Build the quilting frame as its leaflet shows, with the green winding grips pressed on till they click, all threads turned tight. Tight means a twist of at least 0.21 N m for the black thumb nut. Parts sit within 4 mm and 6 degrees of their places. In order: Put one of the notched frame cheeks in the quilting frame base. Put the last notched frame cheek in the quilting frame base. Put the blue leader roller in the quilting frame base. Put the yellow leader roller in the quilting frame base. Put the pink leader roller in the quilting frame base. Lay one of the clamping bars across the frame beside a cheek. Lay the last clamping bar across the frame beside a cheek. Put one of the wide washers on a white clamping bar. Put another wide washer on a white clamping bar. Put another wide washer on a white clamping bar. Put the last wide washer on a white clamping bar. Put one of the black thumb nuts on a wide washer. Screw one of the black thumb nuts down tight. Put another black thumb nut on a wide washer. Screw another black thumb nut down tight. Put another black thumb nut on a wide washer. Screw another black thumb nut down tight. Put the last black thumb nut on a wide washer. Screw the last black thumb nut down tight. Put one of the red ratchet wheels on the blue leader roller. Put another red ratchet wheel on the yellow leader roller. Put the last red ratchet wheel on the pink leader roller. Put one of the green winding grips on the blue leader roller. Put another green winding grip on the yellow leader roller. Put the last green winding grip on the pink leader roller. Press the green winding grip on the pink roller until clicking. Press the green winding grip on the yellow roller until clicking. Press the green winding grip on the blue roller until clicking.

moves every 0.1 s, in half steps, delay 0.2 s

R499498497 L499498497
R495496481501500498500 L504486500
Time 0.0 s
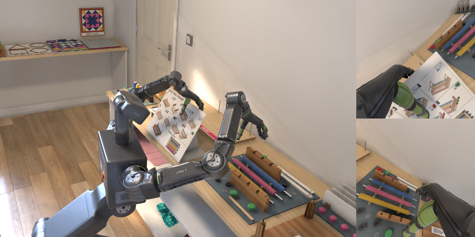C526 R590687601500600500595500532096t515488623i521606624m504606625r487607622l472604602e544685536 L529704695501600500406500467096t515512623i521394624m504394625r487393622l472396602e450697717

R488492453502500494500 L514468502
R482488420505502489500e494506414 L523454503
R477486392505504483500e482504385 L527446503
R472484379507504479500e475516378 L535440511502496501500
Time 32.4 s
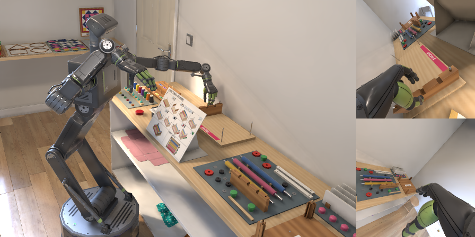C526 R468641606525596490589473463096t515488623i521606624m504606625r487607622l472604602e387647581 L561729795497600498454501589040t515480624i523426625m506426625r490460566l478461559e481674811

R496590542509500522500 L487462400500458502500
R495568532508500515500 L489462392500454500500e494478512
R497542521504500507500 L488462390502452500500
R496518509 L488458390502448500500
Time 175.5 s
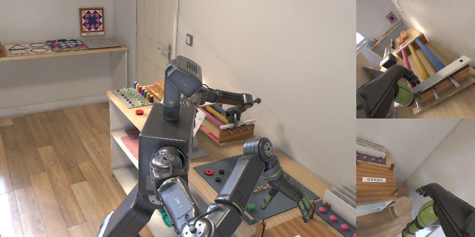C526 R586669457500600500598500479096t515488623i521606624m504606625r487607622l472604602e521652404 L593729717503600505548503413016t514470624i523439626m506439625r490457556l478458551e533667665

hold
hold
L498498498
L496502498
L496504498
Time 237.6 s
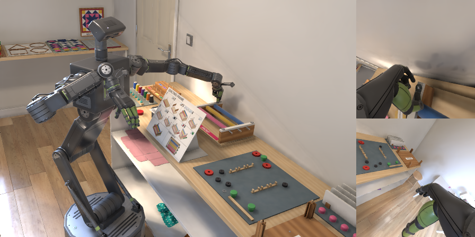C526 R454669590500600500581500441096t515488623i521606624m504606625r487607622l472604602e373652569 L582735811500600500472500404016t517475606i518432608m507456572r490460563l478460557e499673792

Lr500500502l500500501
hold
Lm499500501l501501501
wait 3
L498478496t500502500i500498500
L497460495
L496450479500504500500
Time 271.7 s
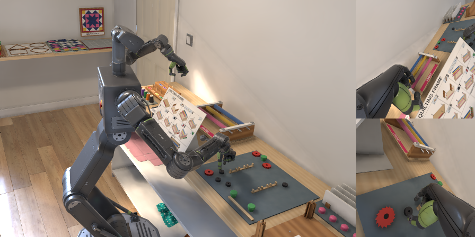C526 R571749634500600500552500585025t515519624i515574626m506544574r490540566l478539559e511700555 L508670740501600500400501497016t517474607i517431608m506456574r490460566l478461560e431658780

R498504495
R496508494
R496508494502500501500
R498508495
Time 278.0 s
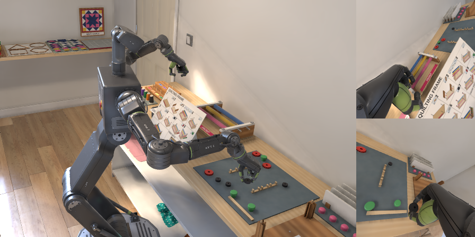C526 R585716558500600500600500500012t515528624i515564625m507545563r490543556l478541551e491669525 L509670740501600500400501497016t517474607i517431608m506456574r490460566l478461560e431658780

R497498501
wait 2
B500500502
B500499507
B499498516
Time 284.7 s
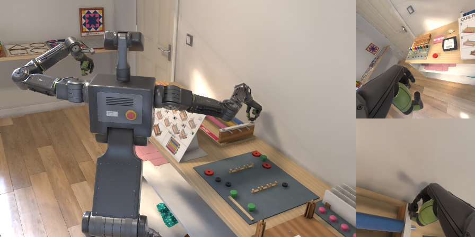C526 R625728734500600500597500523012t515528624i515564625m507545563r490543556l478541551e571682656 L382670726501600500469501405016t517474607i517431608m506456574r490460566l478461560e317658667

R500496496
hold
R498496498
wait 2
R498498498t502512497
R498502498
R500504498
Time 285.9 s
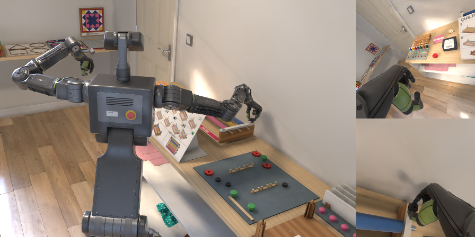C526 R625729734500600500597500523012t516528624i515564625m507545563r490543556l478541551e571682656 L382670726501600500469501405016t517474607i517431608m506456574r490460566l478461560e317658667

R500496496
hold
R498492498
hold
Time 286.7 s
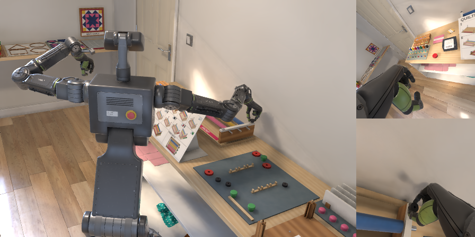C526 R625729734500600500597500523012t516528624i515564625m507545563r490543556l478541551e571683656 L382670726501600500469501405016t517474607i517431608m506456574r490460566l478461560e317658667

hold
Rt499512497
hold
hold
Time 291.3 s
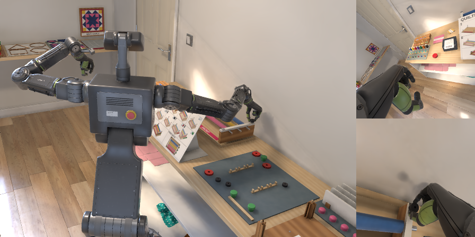C526 R625730734500600500597499523012t515528624i515564625m507545563r490543556l478541551e571683656 L382670726501600500469501405016t517474607i517431608m506456574r490460566l478461560e317658667

hold
hold
Rt502512497
hold
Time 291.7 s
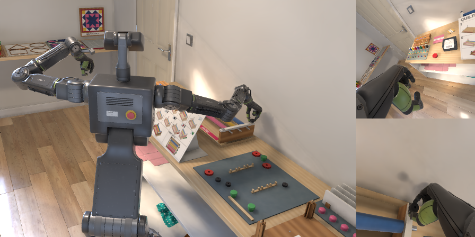C526 R625730734500600500597500523012t515528624i515564625m507545563r490543556l478541551e571683656 L382670726501600500469501405016t517474607i517431608m506456574r490460566l478461560e317658667

R500498500
R498498504
R498498506
R498498506
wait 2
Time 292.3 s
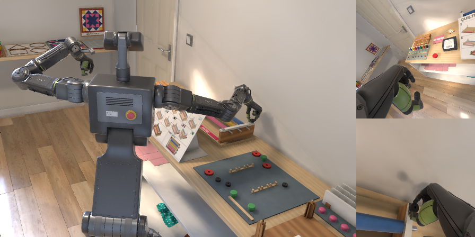C526 R625730734500600500597500523012t514528624i515564625m507545563r490543556l478541551e570683657 L382670726501600501469501405016t517474607i517431608m506456574r490460566l478461560e317658667

R498498498
R500498496500500500500
R500498496
hold
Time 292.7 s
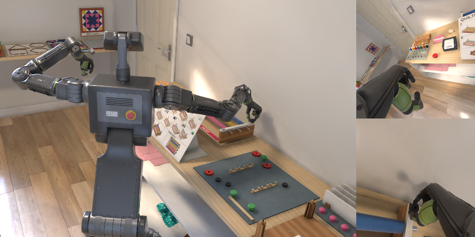C526 R625730734500600500597500523012t514528624i515564625m507545563r490543556l478541551e571683657 L382670726501600500469501405016t517474607i517431608m506456574r490460566l478461560e317658667

hold
Rt500502499i500498499m500500501r500500501l500500501
Rt500496500i500504500m500500502r500499502l500499502
Rt498496500i502504500m500500503
Rt493498500i507502500m500500503r500499502l501499502
Rt487502500i512498500r500500502l501500502
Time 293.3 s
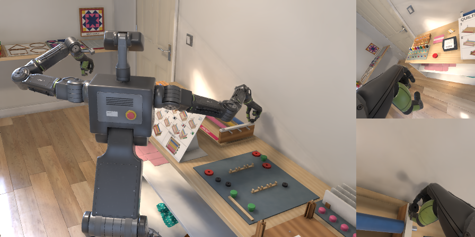C526 R625730734500600500597500523015t514526624i515566625m507545564r490543557l478541552e571683657 L382670726501600500469501405016t517474607i517431608m506456574r490460566l478461560e317658667

Rt485507500i514494500m500500502
Rt490508500i510492500r500500502
Rt497509500i503492500m500500502l500500501
Rt504509500i497492499
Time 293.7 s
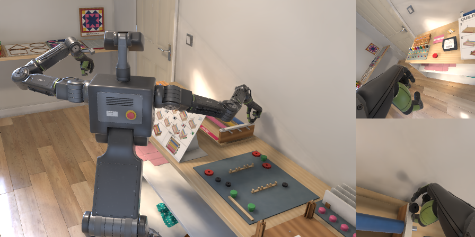C526 R625730734500600500597500523012t500528625i530564625m507545567r490542559l479540554e571683657 L382670726501600500469501405016t517474607i517431608m506456574r490460566l478461560e317658667

Rt507509499i494492498
Rt508506500i496495499
Rt507504500i496497499r500500501l500500501
Rt508504500i496498499
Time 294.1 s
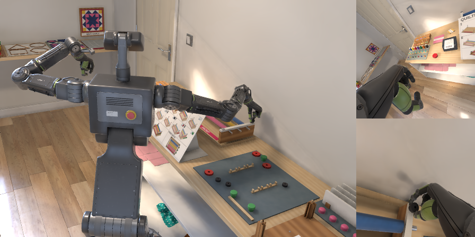C526 R625730734500600500597500523002t500533625i529557625m507545568r490542561l478540555e571683656 L382670726501600500469501405016t517474607i517431608m506456574r490460566l478461560e317658667

Rt510504499i495498498m500500501
Rt511504499i494498498
Rt511504498i493498498l501500500
Rt511505498i493497498
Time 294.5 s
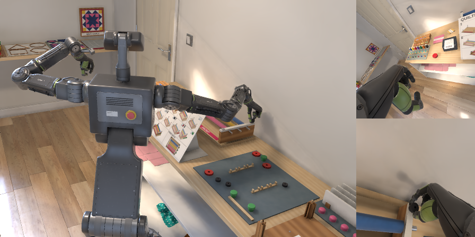C526 R625730734500600500597500523006t502531625i526559625m507545569r490542561l478540556e571683657 L382670726501600500469501405016t517474607i517431608m506456574r490460566l478461560e317658667

Rt510507498i494495498
Rt509508499
Rt505500500i498501500
Rt504497500i499504500
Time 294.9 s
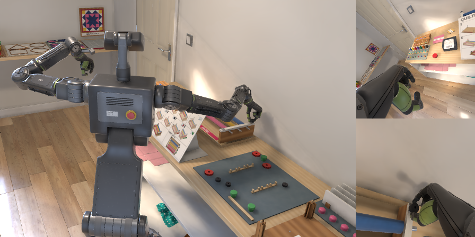C526 R625730734500600500597500523012t512527625i516564625m507545569r490542562l479540556e571683657 L382670726501600500469501405016t517474607i517431608m506456574r490460566l478461560e317658667

Rt502496499i499505500
Rt496497500i504503500
Rt488501500i510499500
Rt484506500i515494500
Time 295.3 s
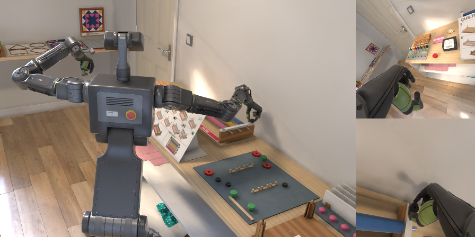C526 R625730734500600500597500523017t516524624i515568625m507545569r490542562l479540556e571683657 L382670726501600500469501405016t517474607i517431608m506456574r490460566l478461560e317658667

Rt485509500i513492500
Rt493509500i506492500
Rt501509500i499492499
Rt507509499i495492498
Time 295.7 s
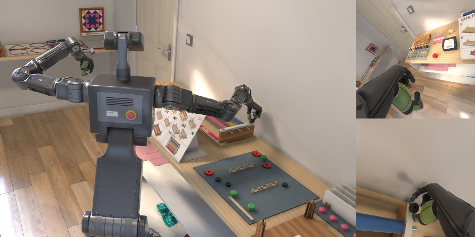C526 R625730734500600500597500523009t498529625i531562625m507545569r490542562l479540556e571683657 L382670726501600500469501405016t517474607i517431608m506456574r490460566l478461560e317658667

Rt508506500
hold
Rt508504500i496497499
Rt509503499i495498499
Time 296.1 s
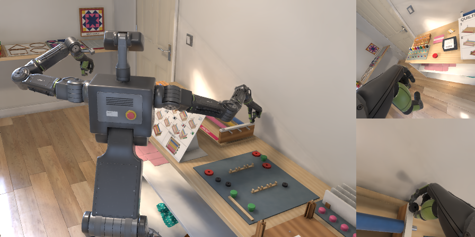C526 R625730734500600500597500523003t500533625i528557625m507545569r490542562l479540556e571683657 L382670726501600500469501405016t517474607i517431608m506456574r490460566l478461560e317658667

Rt511503499i494498499
Rt511504498i493498498
Rt512505499i493497498
Rt512506498i494496498
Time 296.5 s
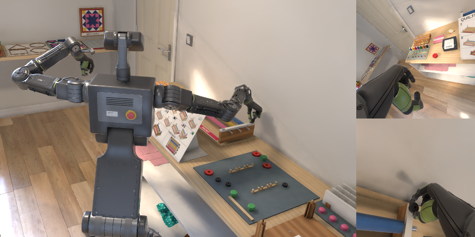C526 R625730734500600500597500523008t504530625i524561626m507545569r490542562l479540556e571683657 L382670726501600500469501405016t517474607i517431608m506456574r490460566l478461560e317658667

Ri496494498
Rt506501500i497500500
Rt504498500i498502500
Rt503496500i499504500
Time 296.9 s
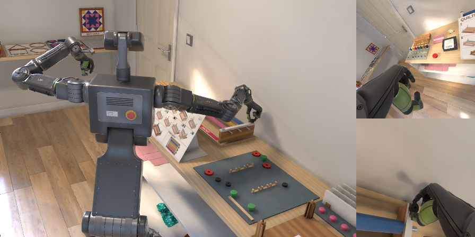C526 R625730734500600500597500523013t513527624i516564625m507545569r490542562l479540556e571683657 L382670726501600500469501405016t517474607i517431608m506456574r490460566l478461560e317658667

Rt498497500i501503500
R498498498t491499500i507501500
Rt485504500i514496500
Rt484508500i515493500
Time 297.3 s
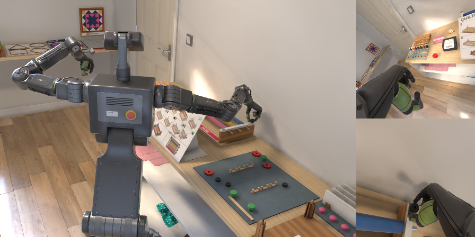C526 R625730734500600500597500523018t515524625i516568626m507545569r490542562l479540556e571683657 L382670726501600500469501405016t517474607i517431608m506456574r490460566l478461560e317658667

Rt490509499i509492499
Rt498509499i501492499
Rt505509499i496492498
Rt507508500i495492499
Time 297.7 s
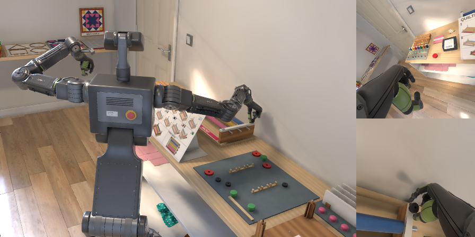C526 R625730734500600500597500523007t498531625i531561625m507545569r490542562l479540556e571683657 L382670726501600500469501405016t517474607i517431608m506456574r490460566l478461560e317658667

Rt507505500i496496499
Rt508504500
Rt509504499i496497498
Rt510504499i495498498
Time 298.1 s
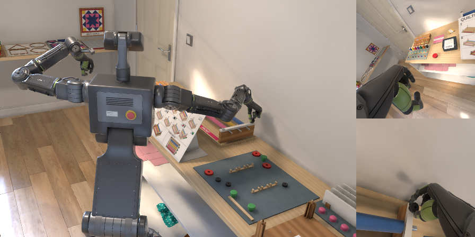C526 R625730734500600500597500523003t500533625i528557625m507545569r490542562l479540556e571683657 L382670726501600500469501405016t517474607i517431608m506456574r490460566l478461560e317658667

Rt511504499i493498498
Rt512505499i493497499
Rt512506498i493496498
Rt511507498i495495498
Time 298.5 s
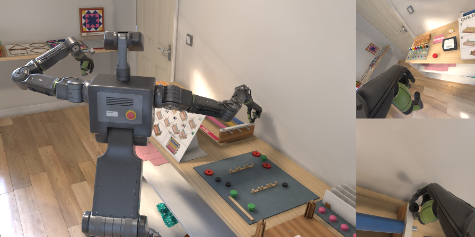C526 R625730734500600500597500523009t504529624i524561625m507545569r490542562l479540556e571683657 L382670726501600500469501405016t517474607i517431608m506456574r490460566l478461560e317658667

hold
Rt504499500i498501500
Rt501496500i498504500
Ri499504500
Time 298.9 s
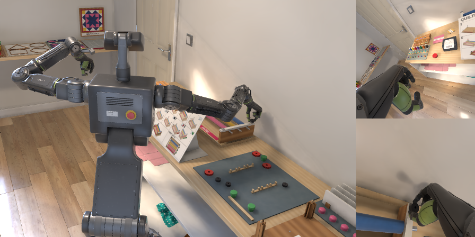C526 R625730734500600500597500523012t515527624i516564625m507545569r490542562l479540556e571683657 L382670726501600500469501405016t517474607i517431608m506456574r490460566l478461560e317658667

Rt494498500i505502500
Rt487502500i511498500
Rt483506500i515494500
Rt487509500i512492500
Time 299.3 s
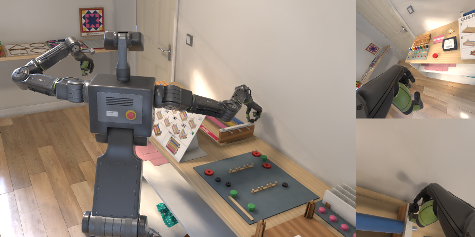C526 R625730734500600500597500523018t513524625i518568625m507545569r490542562l479540556e571683657 L382670726501600500469501405016t517474607i517431608m506456574r490460566l478461560e317658667

Rt495509499i505492499
Rt503509500i498492499
Rt507509499i495492498
Rt508506500
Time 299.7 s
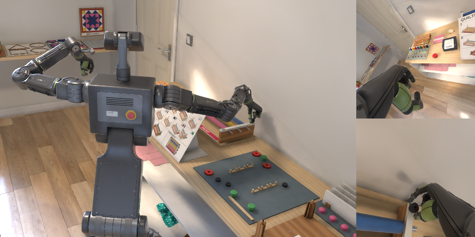C526 R625730734500600500597500523005t498532625i531559625m507545569r490542562l479540556e571683657 L382670726501600500469501405016t517474607i517431608m506456574r490460566l478461560e317658667

Ri496497499
Rt508504500
Rt509504499i495498499
Rt511504499i494498499
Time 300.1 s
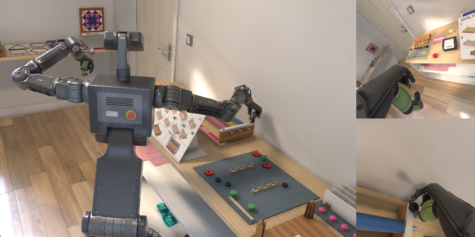C526 R625730734500600500597500523004t500532625i528557625m507545569r490542562l479540556e571683657 L382670726501600500469501405016t517474607i517431608m506456574r490460566l478461560e317658667

Rt512505498i493498498
Rt512506498i493497498
Rt510507498i493496498
Rt508508498i496495498
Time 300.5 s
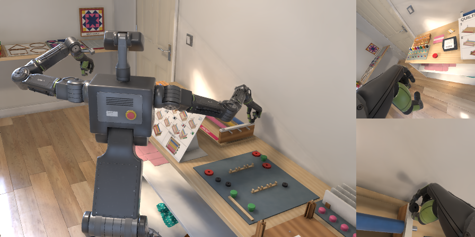C526 R625730734500600500597500523011t508528625i521562626m507545569r490542562l479540556e571683657 L382670726501600500469501405016t517474607i517431608m506456574r490460566l478461560e317658667

Rt504500500i497501500
Rt502497500i499504500
Rt501496500i499505500
Rt496497500i502503500
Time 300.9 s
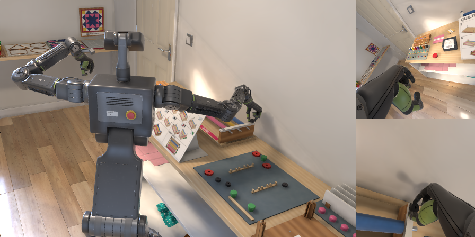C526 R625730734500600500597500523013t516527625i515565625m507545569r490542562l479540556e571683657 L382670726501600500469501405016t517474607i517431608m506456574r490460566l478461560e317658667

Rt490500500i509500500
Rt484505500i514495500
Rt485508500i515492500
Rt491509499i508492499
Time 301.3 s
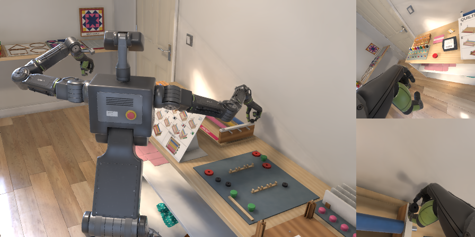C526 R625730734500600500597500523017t510524625i521568626m507545569r490542562l479540556e571683657 L382670726501600500469501405016t517474607i517431608m506456574r490460566l478461560e317658667

Rt500509499i501492499
Rt505509499i495492498
Rt507509500i494493499
Rt507506500i496496499
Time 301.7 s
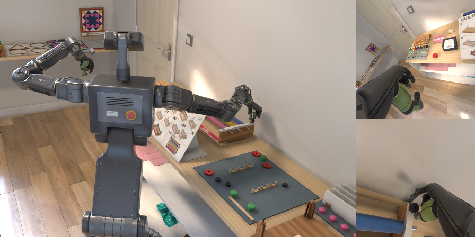C526 R625730734500600500597500523005t498532624i531559625m507545569r490542562l479540556e571683657 L382670726501600500469501405016t517474607i517431608m506456574r490460566l478461560e317658667

Rt508505500i496497499
Rt509504499i496498498
Rt511504499i495499498
Rt512505498i494498498
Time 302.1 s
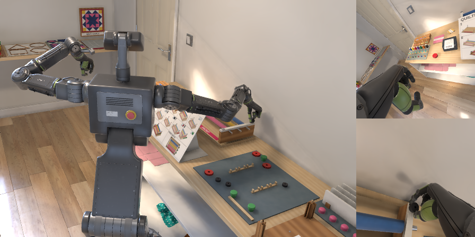C526 R625730734500600500597500523005t500531625i527557625m507545569r490542562l479540556e571683657 L382670726501600500469501405016t517474607i517431608m506456574r490460566l478461560e317658667

Rt512506499i493497499
R498496498t511506499i493496499
Rt510507498
hold
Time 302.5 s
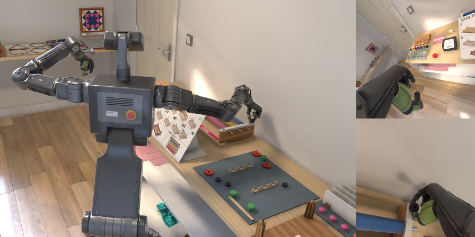C526 R625730734500600500597500523011t509528625i520563625m507545569r490542562l479540556e571683657 L382670726501600500469501405016t517474607i517431608m506456574r490460566l478461560e317658667

Rt504499500i499502500
Rt502496500i499505500
Rt500496500i500505500
Rt493499500i506502500
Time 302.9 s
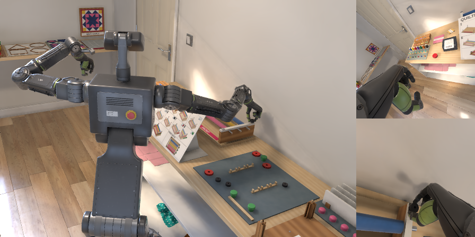C526 R625730734500600500597500523014t515526625i516565626m507545569r490542562l479540556e571683656 L382670726501600500469501405016t517474607i517431608m506456574r490460566l478461560e317658667

Rt486503500i512497500
Rt484508500i515493500
Rt489509499i511492499
Rt497509499i504492499
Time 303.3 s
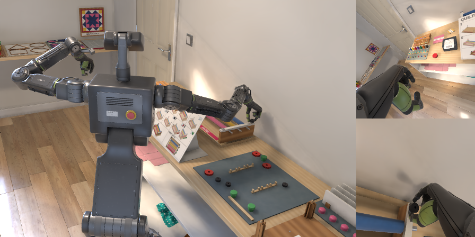C526 R625730734500600500597500523016t506525625i524566626m507545569r490542562l479540556e571683657 L382670726501600500469501405016t517474607i517431608m506456574r490460566l478461560e317658667

Rt503508499i497492498
Rt506508500i494492499
Rt507506500i495495499
Rt507505500i496497499
